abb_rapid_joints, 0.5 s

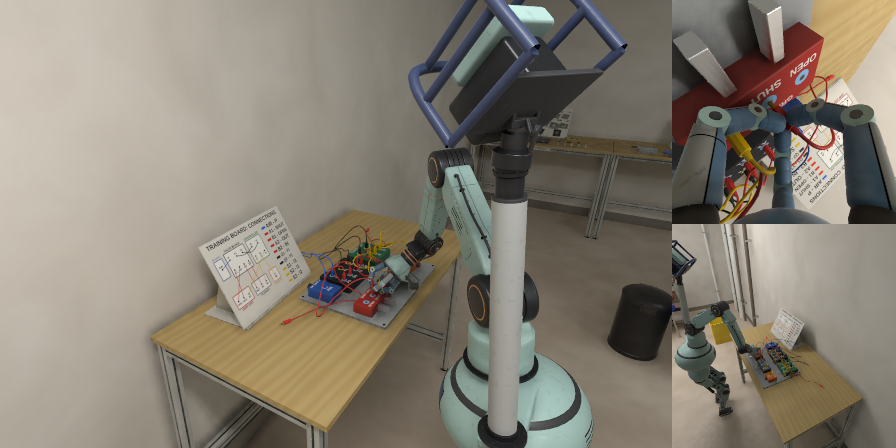R joints 50 44 108 70 60 -153, 417 -237 892, 54 54 -65, 46 46 76, 6, tips 0 -7 129, 12 5 133, -12 5 133. Torso joints 290. Base. Camera -136 878 1661, 49 -78 -39, -85 -53 0
MoveAbsJ [50.1,44.1,107.6,70.2,59.8,-153.0], vmax, fine, tool0;
g_MoveTo 5.7;
Set_thumb [0.0,-7.0,128.8];
Set_index [11.6,5.1,132.9];
Set_middle [-11.8,5.1,132.8];
Set_torso [290.3];
Set_base [0.0,0.0,0.0];

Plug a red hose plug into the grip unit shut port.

MoveAbsJ [45.9,39.1,108.9,61.9,48.2,-142.4], vmax, fine, tool0;
g_MoveTo 6.7;
Set_thumb [0.0,4.9,121.9];
Set_index [-12.4,-6.8,110.9];
Set_middle [12.2,-6.9,110.9];
Set_base [-0.1,-0.1,0.0];
